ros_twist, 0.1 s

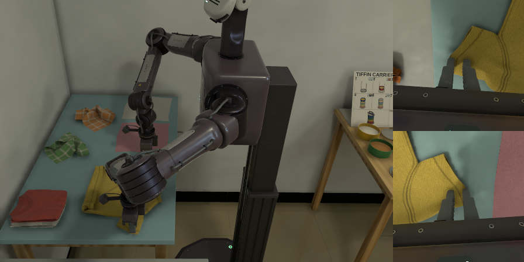R 345 -179 875, 0 0 -100, 0 -100 0, 13. L 363 200 875, 0 0 -100, 0 -100 0, 13. Base. Camera 205 1037 1868, -4 -82 -57, -100 2 4

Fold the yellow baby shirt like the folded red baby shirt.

right_twist: {linear: {x: -0.026, y: -0.012, z: 0.000}, angular: {x: 0.00, y: 0.00, z: 0.00}}
right_gripper: {position: 0.013}
left_twist: {linear: {x: -0.023, y: 0.032, z: -0.008}, angular: {x: 0.00, y: 0.00, z: 0.00}}
left_gripper: {position: 0.013}
cmd_vel: {linear: {x: 0.000, y: 0.000}, angular: {z: 0.00}}
